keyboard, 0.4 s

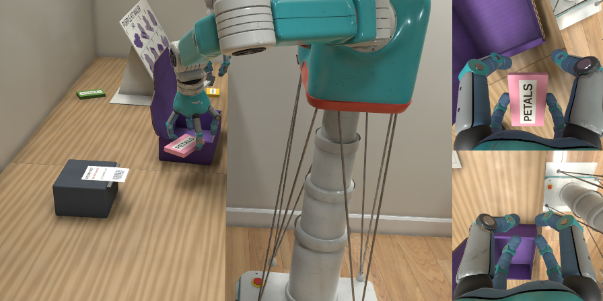R -4 477 1479, 1 100 1, 67 0 -74, 32, tips 0 -23 123, 22 0 123, 0 22 123, -22 0 123. L -48 532 1142, 7 98 19, 95 -12 28, 79, tips 0 47 124, 35 0 122, 0 -45 123, -46 0 123. Base. Camera 1433, 3 45 89, 100 -6 0

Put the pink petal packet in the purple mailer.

R> x1 L> a1 r5 w94 i2 q12 l1 x15
